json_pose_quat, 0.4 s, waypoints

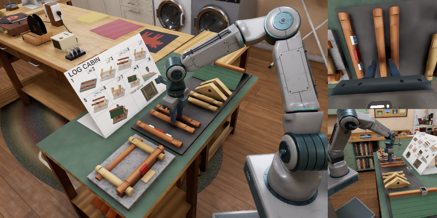R 417 -283 58, 1 0 -100, -64 -77 0, 34. Camera 457 456 721, 1 -77 -64, -100 4 -6
{"arm": {"position": [0.417, -0.283, 0.058], "rotation": [0.001, 0.940, -0.340, 0.003], "gripper": 0.034}}

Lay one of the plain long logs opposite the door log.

{"arm": {"position": [0.417, -0.282, 0.025], "rotation": [0.001, 0.940, -0.340, 0.004]}}
